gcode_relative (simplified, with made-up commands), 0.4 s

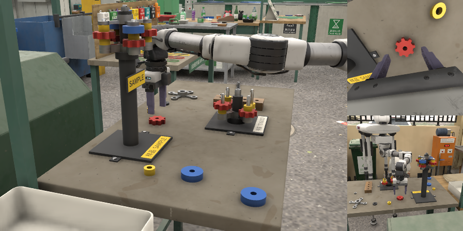R 872 -110 907, -1 0 -100, -37 -93 0, 76. Base. Camera 794 1013 1265, 2 -94 -33, -100 -2 0

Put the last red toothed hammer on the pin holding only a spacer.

G91 G1 X0.9 Y-0.1 Z-22.7
M100 (base) 0.3 -0.1 0.0
